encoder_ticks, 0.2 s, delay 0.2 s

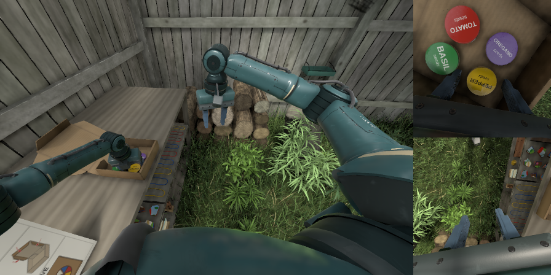R joints 79 44 -68 97 84 -106 59, 481 -224 1082, 0 -1 -100, 16 99 -1, 50. L joints 70 15 -95 51 75 -62 -149, 604 116 838, 17 -4 -98, -19 -98 0, 78. Torso joints 474. Base. Camera 105 -33 1407, 67 -29 -69, -39 -92 0
2947,2554,1280,3154,2998,843,2724,50,2849,2213,969,2633,2906,1347,349,78,474,0,0,2048

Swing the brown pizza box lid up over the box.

2947,2553,1279,3154,2998,843,2725,50,2925,2277,967,2753,2941,1275,394,78,474,0,0,2048
